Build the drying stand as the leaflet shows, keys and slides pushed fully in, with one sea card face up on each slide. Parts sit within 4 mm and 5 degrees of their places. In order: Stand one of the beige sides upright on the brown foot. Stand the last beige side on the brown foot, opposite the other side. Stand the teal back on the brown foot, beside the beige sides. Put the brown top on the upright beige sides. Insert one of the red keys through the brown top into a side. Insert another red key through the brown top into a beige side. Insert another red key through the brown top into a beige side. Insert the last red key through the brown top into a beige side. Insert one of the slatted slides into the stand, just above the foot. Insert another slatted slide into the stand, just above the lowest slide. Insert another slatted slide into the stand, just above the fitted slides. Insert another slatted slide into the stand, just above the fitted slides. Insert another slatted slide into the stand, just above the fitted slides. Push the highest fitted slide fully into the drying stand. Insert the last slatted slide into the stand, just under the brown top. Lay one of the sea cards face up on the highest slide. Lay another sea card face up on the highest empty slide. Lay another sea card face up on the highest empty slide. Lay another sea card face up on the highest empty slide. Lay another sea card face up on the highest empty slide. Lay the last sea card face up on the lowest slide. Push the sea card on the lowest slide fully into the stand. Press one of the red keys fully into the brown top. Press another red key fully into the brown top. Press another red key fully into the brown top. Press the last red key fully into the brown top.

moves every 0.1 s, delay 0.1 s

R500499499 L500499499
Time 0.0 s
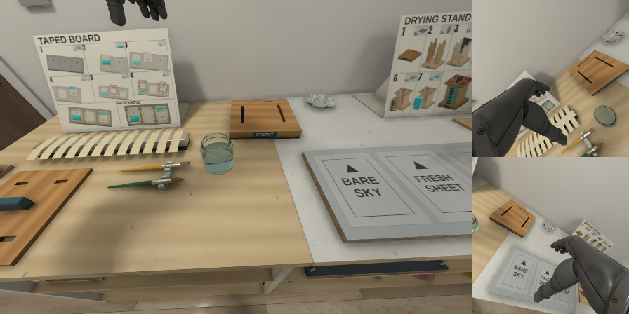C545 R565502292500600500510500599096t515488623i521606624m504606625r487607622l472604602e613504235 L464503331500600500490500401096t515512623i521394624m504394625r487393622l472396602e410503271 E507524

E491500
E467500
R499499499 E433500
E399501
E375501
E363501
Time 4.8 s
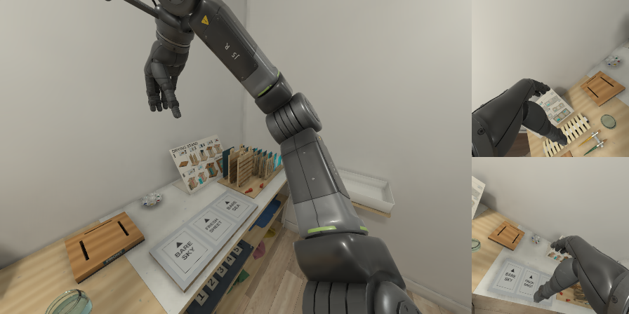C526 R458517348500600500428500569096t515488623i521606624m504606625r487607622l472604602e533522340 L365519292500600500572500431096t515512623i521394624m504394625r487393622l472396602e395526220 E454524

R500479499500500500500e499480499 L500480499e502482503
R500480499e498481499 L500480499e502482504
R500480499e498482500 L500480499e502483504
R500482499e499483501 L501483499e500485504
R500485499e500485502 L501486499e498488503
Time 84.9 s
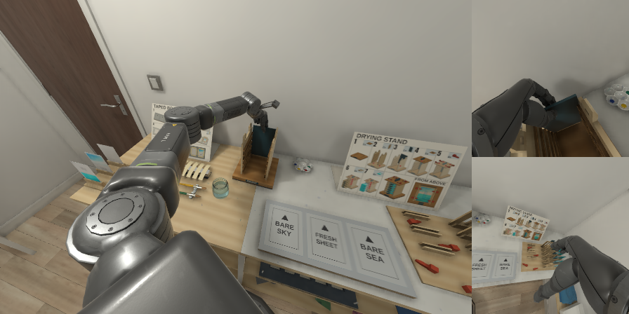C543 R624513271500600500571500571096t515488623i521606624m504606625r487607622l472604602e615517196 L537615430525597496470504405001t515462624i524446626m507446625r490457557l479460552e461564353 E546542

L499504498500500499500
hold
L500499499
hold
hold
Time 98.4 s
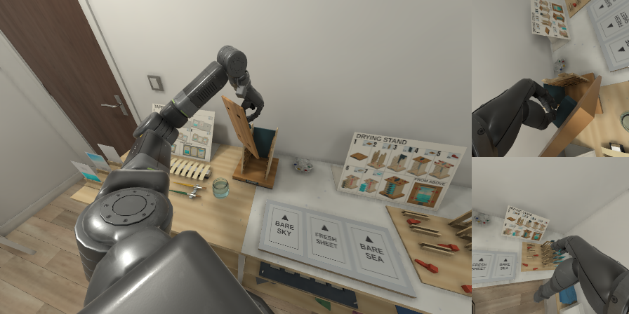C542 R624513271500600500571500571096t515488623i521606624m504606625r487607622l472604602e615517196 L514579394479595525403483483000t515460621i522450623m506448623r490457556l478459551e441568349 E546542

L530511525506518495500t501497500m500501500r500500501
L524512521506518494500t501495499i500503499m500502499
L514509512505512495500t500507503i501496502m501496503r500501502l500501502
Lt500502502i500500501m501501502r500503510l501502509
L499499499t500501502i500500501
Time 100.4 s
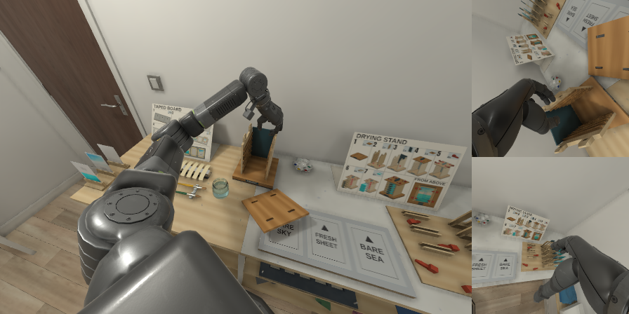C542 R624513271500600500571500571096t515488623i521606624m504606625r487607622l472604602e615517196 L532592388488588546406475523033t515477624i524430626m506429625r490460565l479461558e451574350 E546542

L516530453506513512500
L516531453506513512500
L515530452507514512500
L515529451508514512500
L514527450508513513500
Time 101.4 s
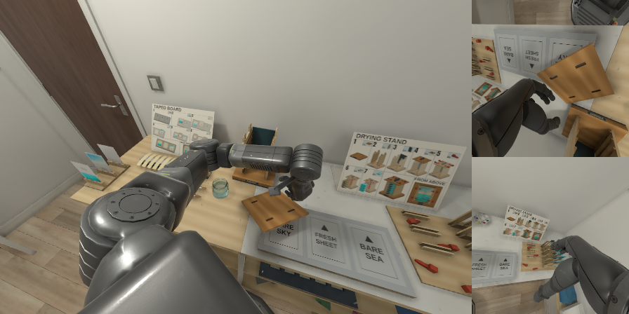C542 R624513271500600500571500571096t515488623i521606624m504606625r487607622l472604602e615517196 L547621338482564575445430546036t515479624i524428626m506428626r490460566l479461560e475588347 E546542

L507523450508511513500e550485491
L505527452508511514500e553483487
L503530456509510514500e554484481
L501533463508509513500e550489476
L499535470508507513500e541499474
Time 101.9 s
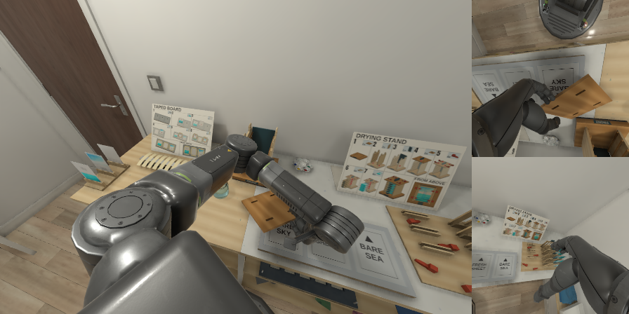C542 R624513271500600500571500571096t515488623i521606624m504606625r487607622l472604602e615517196 L551636313484544588477412540036t515479624i524428626m506428626r490460566l479461560e507580339 E546542

L498531480506505510500e528508477
L497524488504503507500e515513483
L497514494501502504500
hold
hold
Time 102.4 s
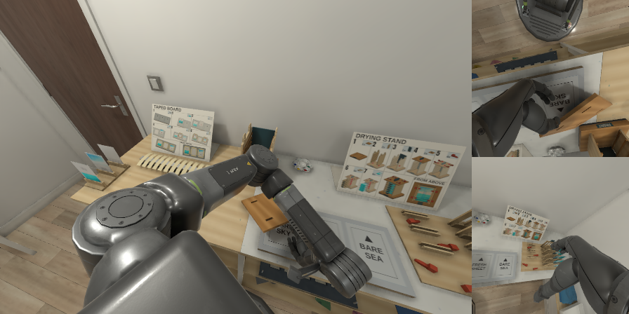C542 R624513271500600500571500571096t515488623i521606624m504606625r487607622l472604602e614517197 L550646307484536592490407535036t515479624i524428626m506428626r490460566l479461560e515584331 E546542

hold
hold
hold
hold
hold
hold
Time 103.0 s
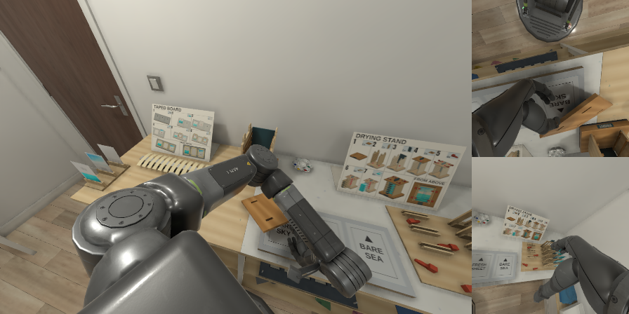C542 R624513271500600500571500571096t515488623i521606624m504606625r487607622l472604602e615517196 L550646307485537592490407536036t515479624i524428626m506428626r490460566l479461560e515584331 E546542

hold
L497500500
hold
hold
L498499500
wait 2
L498497504499500499500
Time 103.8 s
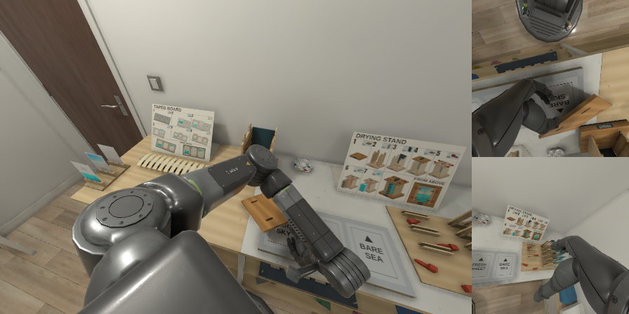C542 R624513271500600500571500571096t515488623i521606624m504606625r487607622l472604602e615517196 L550647307485537592490407536036t515479624i524428626m506428626r490460566l479461560e514584332 E546542

L496493509497500497500
L494491515496500495500
L493492519495500495500
L494496519496500497500
L495501516
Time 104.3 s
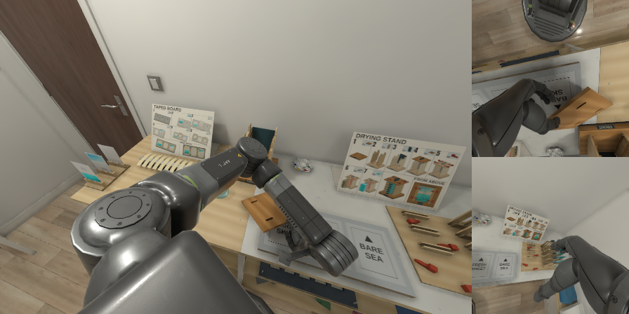C542 R624513271500600500571500571096t515488623i521606624m504606625r487607622l472604602e615517196 L548644314487543589484410541036t515479624i524428626m506428626r490460566l479461560e508581338 E546542

L497504513
L497506512
L497506512
L497505512500500499500
L498503509
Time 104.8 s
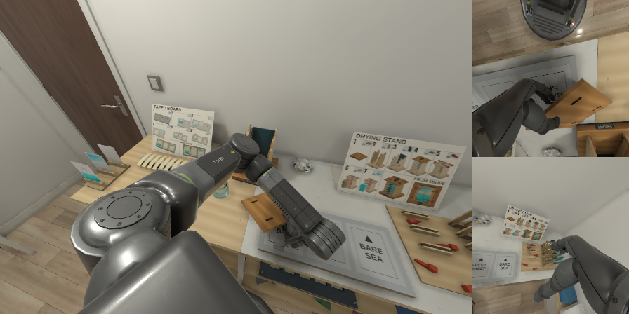C542 R624513271500600500571500571096t515488623i521606624m504606625r487607622l472604602e615517196 L547647321487544589484411542036t515479624i524428626m506428626r490460566l479461560e501580342 E546542

L498501504
hold
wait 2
Lt500499500i500502500m500501500
Lt500494500i500507500m500505500
hold
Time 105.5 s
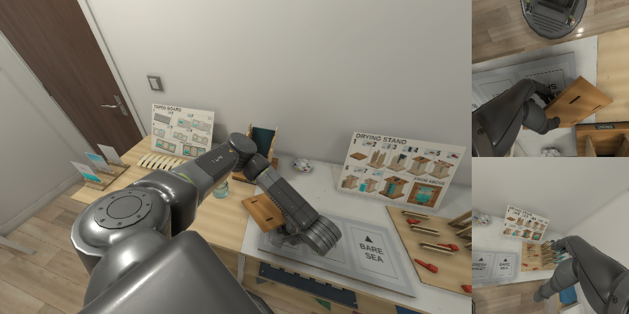C542 R624513271500600500571500571096t515488623i521606624m504606625r487607622l472604602e615517196 L546647322487544589483411542035t515478624i524428626m506428626r490460566l479461560e501580342 E546542

Lt500495500i500507500m500506500
Lt500496500i500507500m500506500
Lt500496500i500507500m500506500
Lt500496500i500507500m500506500
Lt500496500i500507500m500506500
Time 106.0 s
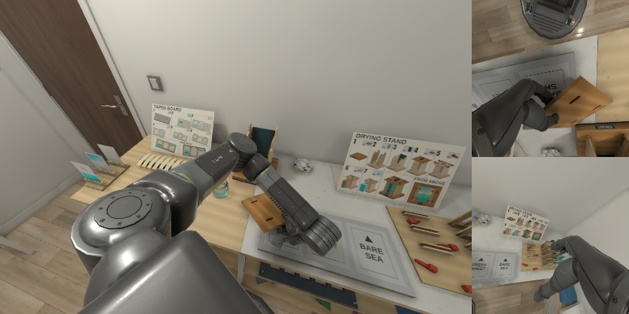C542 R624513271500600500571500571096t515488623i521606624m504606625r487607622l472604602e615517196 L546647322487544589483411542017t515471624i524440626m506437626r490460566l479461560e501580342 E546542

Lt500495500i500507500m500506500
Lt500495500i500502499m500506500
Lt500495500m500506500
Lt500495500m500501500
Lt500494498i499508498m500504497
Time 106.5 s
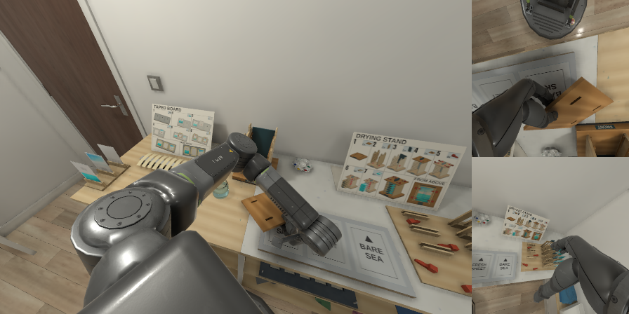C542 R624513271500600500571500571096t515488623i521606624m504606625r487607622l472604602e615517196 L546648322487544589483411542007t515465625i524443626m506444627r490460566l479461560e501580342 E546542

Lt501486495i498512497m499508495r500500497l500500498
Lt502479491i496515495m499512493
Lt502478491i496514495l501500497
Lt502477491i496514495m499511495r500500497l501499497
hold
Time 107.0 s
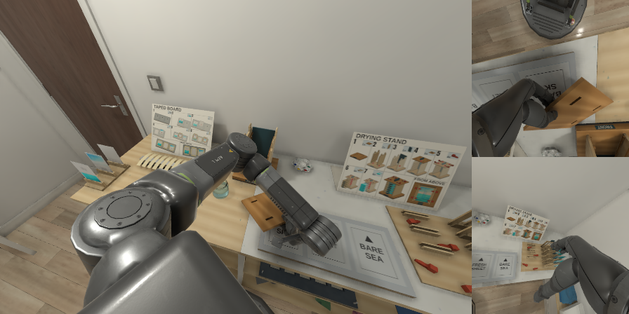C542 R624513271500600500571500571096t515488623i521606624m504606625r487607622l472604602e615517196 L546648322487544589483411542003t515464624i524446626m506445625r490460563l479461557e501580342 E546542

Lr500500497l500500498
Lr500500497l500500498
hold
Lr500499497l500499498
hold
hold
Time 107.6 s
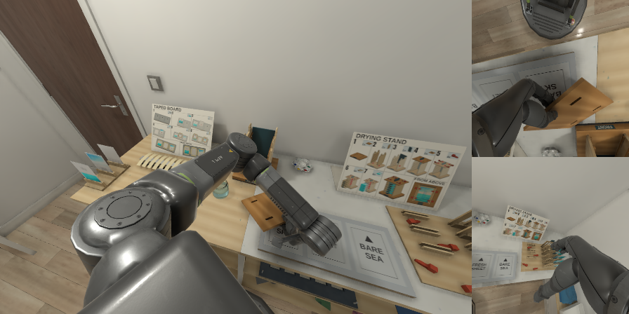C542 R624513271500600500571500571096t515488623i521606624m504606625r487607622l472604602e615517196 L546648322487544589483411542003t515464624i524446626m506446625r491459558l479459553e501580342 E546542

Lr499499499l500499498
Rr500498500
Ri501500500m501500500r500475500l501490505
Ri502500500m502500500r501445484l504460505 Lr500499499
Rr502440459l507438484
Ri502500500r502460446l506447458
Rl503473455
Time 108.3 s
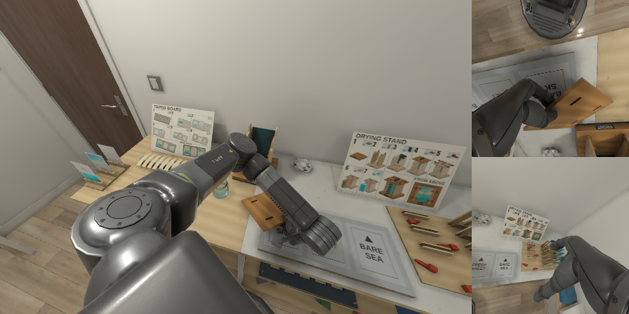C542 R624513271500600500571500571096t515488623i523605624m506606625r489546595l477552600e615517196 L546648322487544589483411542003t515464624i524446626m506446625r490458556l478458551e501580342 E546542

Rl500495472
Rr501500495l500500492
Rt500503501i500494501m500497500l501501496 L499498500
Rt500509501i500488501m500491500r500500499 L498494502498500499500
Rt500511501i500486501m500488500 L497488505494500498500
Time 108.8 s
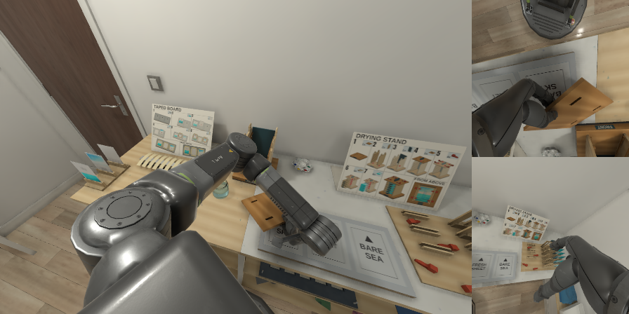C542 R624513271500600500571500571096t515489623i524602625m506605625r490540566l479538561e615517196 L546647322487544589483411542003t515464624i524446626m506446625r490458556l478458551e501580342 E546542

Rt500511500i500488500m500488500 L495481509491500497500
Rt500511500i500489500m500488500 L494475512488500495500
Rt500513500i500489500m500488500 L493473514487500494500
Rt500514500i500489500m500488500 L493473516486500494500
Rt500512500i500494500m500488500 L492475518485500494500
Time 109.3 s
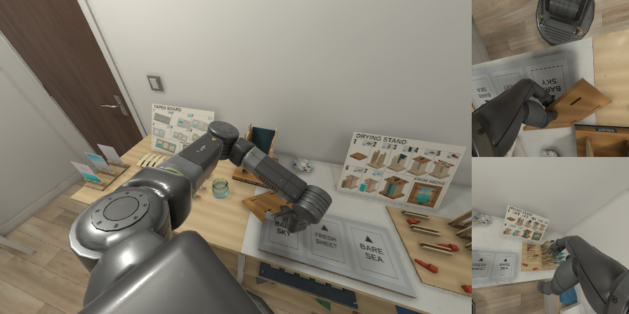C542 R624513271500600500571500571061t515508624i524582626m506585625r490540566l479539560e615517196 L544638327491561578477422558003t515465624i524446626m506446625r490458556l478458551e488574349 E546542

Rt500509500i500495500m501495500 L492477519485500494500
Rt500503500i500496500m501495500 L491479520485500494500
Rt500502500i500497500m500497500 L491480520485500494500
Rt500502500i500498500l500500499 L490481522485500495500
Rt500510499i499494499m500494499r500500498l500500498 L490483523486500495500
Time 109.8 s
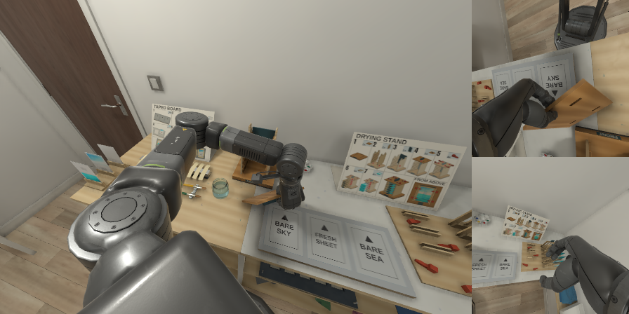C542 R624513271500600500571500571042t515518624i524574626m506575625r490540566l479539560e615517196 L540627337500583556469446579003t514465624i524447626m506446625r490458556l478458551e463567353 E546542

Rt500502500i500499500m500499500r501500500l500500499 L490484524486500494500
Rt500499500i500501500r500500501 L490485524485500494500
Rl500500501 L489485525485500494500e475496497
L489485525485500494500e480497497
Rm500501500 L490482526486500494500e486495498
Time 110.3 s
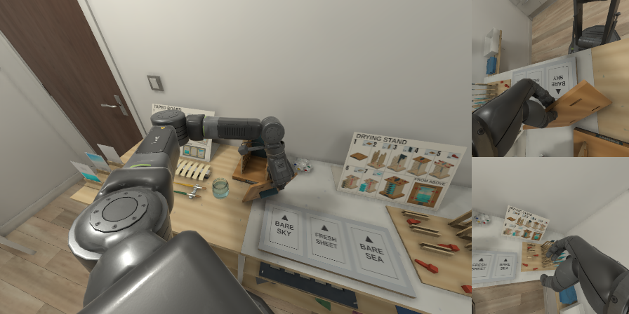C542 R624513271500600500571500571039t515520624i524574625m506574625r490540566l479539559e615517196 L536621348509593535465470589003t514465625i523447626m506446625r490458556l478458551e451566352 E546542

L490478526486500494500e489497498
L490473525486500494500
L491473521487499495500
L499478513490497496500
L509483502493495497500
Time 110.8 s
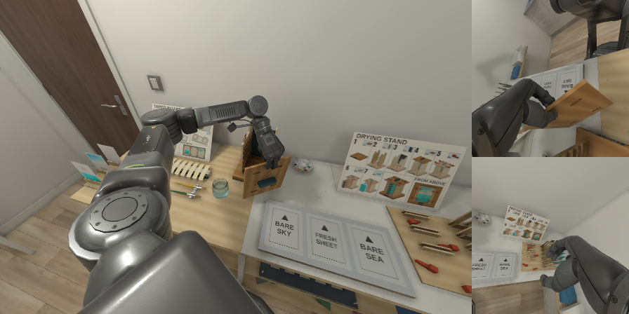C543 R624513271500600500571500571040t515519624i524574625m506574625r490540566l478539560e615517196 L532610360519598511462497593003t514465625i523447626m506446625r490458556l478458551e446564351 E546542

L522489487496492499500
L532494475499490500500
R500499497 L537497469501488500500
L538497469501488500500e518497503
L537497469500487500500e520496503
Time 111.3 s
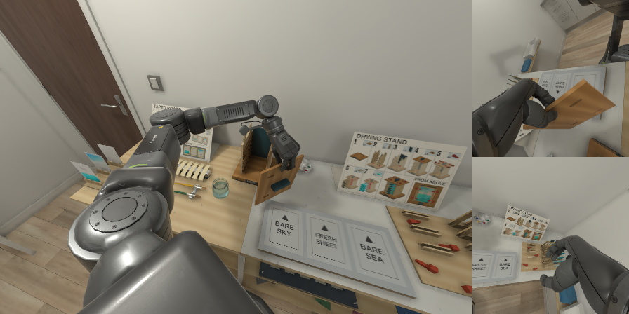C543 R624513271500600500571500571040t515519624i524574625m506574625r490540566l478539560e615517196 L547607350518598510446502584003t514465624i523447626m506446626r490458556l478458551e453564352 E546542

L537496469500487499500e524496503
L537497469500488499500e525498502
R500500500 L537497470500488499500t503476490i498512495m500510495r500499500e530498501
R503507504501502502500e501499499 L537496470500488499500e531495500
R507517509501505506500e501502499 L536497470501488500500
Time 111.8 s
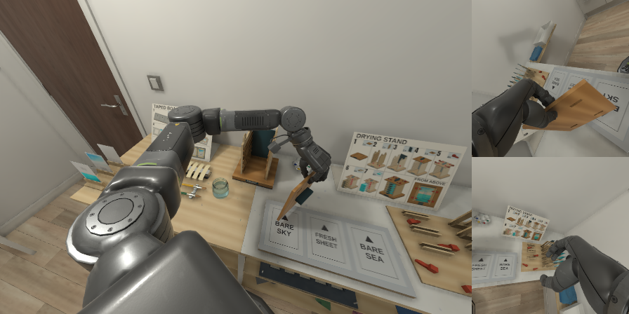C542 R624513272500600500571500570040t515519624i524574625m506574625r490540566l478539560e615517196 L565606337516598513430502572003t514465624i524447626m506445626r490457556l478458551e464563353 E546542

R511528516501509509500e504508504 L537497470501487500500
R513537522501511512500 L537497470500487499500
R513545525501513514500 L537497471500488499500t504476491m498512494
R512549525500513515500 L537497471500488500500
R509551524499514515500 L537496470500487500500
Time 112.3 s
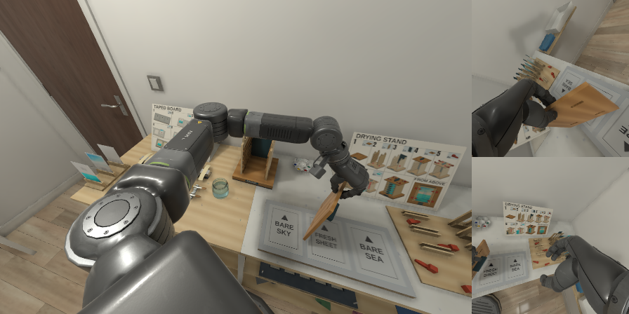C543 R630534283478597503582517555040t515519624i524574625m506574625r490540566l478539560e618525201 L586606321512598517415502553003t514465624i525447626m506445626r490457556l478458551e487560350 E546542

R507551522499514515500 L536496470500487499500
R505552521498513515500 L532500472500488499500
R503553520497513515500 L526505477500490499500e532498485
R500555520496513515500e503525519 L515513486500493498500t505476490m499511494
R498555518496513515500e503525518 L504518494500497497500
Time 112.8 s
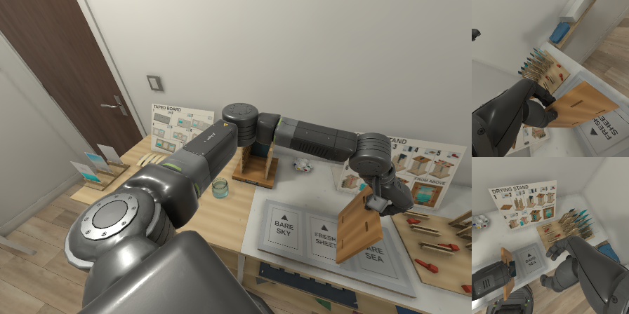C542 R632561295453588507584543533040t515519624i524574625m506574625r490540566l478539560e620537210 L601608309510598518407502536003t514465625i525447626m506445626r490457556l478458551e503558344 E546542

R497554517496513515500e502525518 L497517500499499497500
R496556516496513515500e500526516 L493515502499500497500
R494556514496513514500e500528517 L489508503498500495500
R493554511496513514500 L484503504497500492500
R492553509496513515500 L478504508496500490500
